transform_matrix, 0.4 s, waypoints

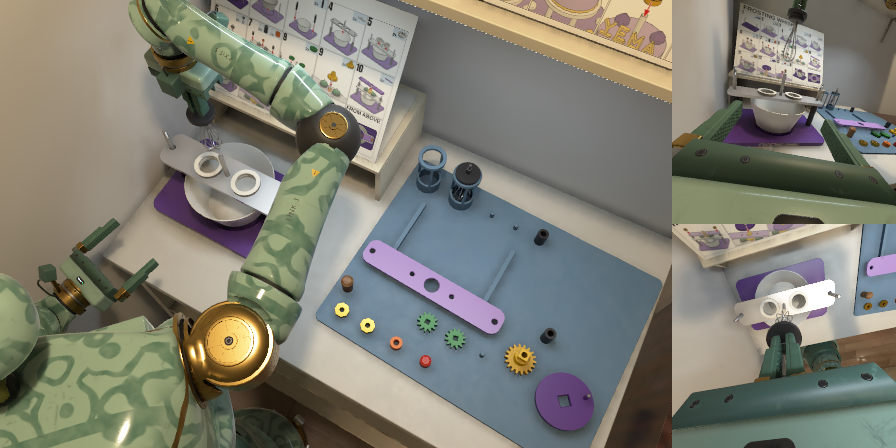R 506 -264 1175, -1 0 -100, -73 -68 1, 7. L 391 -64 979, 48 -88 4, -88 -48 -1, 110. Base. Camera -190 -333 2025, 43 -9 -90, -29 -96 -4
right matrix: 0.678 -0.735 -0.012 0.506 -0.735 -0.679 0.001 -0.264 -0.009 0.008 -1.000 1.175; gripper: 0.007
left matrix: -0.027 -0.877 0.480 0.391 0.033 -0.481 -0.876 -0.064 0.999 -0.008 0.042 0.979; gripper: 0.110
base: 0.000 0.000 0.000

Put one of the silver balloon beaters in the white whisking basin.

right matrix: 0.679 -0.734 0.000 0.536 -0.734 -0.679 0.005 -0.239 -0.004 -0.003 -1.000 1.115; gripper: 0.000
left matrix: -0.027 -0.877 0.480 0.391 0.033 -0.480 -0.877 -0.064 0.999 -0.008 0.042 0.979
